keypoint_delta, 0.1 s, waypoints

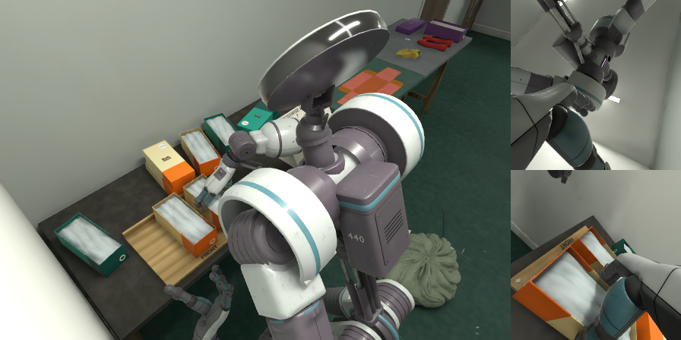R -155 1011 889, -21 96 20, -68 0 -74, 97, tips 27 3 155, 30 121 154, 6 120 155. L -152 795 421, -51 -82 27, -85 52 -3, 119, tips 21 14 152, 30 -130 154, 6 -130 154. Base. Camera 1100, 0 70 72, 100 0 0

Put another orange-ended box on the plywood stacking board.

R499502500505500504497500499t500499500i500500500m500500500 L500499501500502500499501499t500500500i500500500m500500500 B500500500
